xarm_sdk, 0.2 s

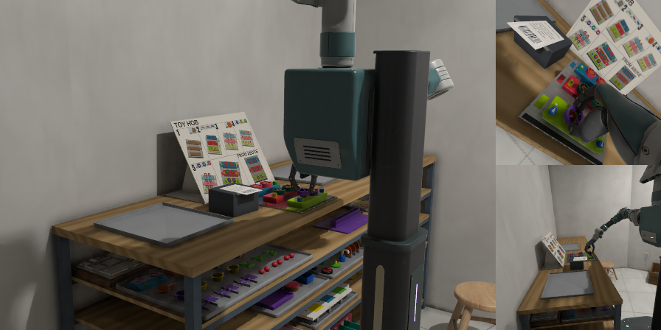R 385 -446 58, -1 0 -100, 100 7 -1, 33, tips 15 22 124, 24 71 125, 6 70 125, -10 42 56, -22 41 51. Base. Camera -500 1061 484, 58 -79 -20, -80 -59 0
arm.set_servo_cartesian([385.4, -446.2, 57.8, -179.3, 0.0, 94.1])
arm.set_gripper_position(296)
arm.move_thumb(15.2, 21.8, 124.3)
arm.move_index(23.9, 70.8, 125.4)
arm.move_middle(6.2, 69.5, 125.0)
arm.move_ring(-10.1, 42.4, 56.1)
arm.move_little(-21.6, 41.4, 51.1)
base.move(0.0, 0.0, 0.0)

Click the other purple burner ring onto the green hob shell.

arm.set_servo_cartesian([385.4, -445.6, 49.7, -179.3, 0.0, 93.5])
arm.set_gripper_position(167)
arm.move_thumb(17.0, 47.7, 116.3)
arm.move_index(22.2, 56.8, 122.1)
arm.move_middle(5.5, 57.1, 120.4)
arm.move_ring(-10.2, 42.6, 55.8)
arm.move_little(-20.8, 40.7, 52.0)
base.move(0.0, 0.1, 0.0)
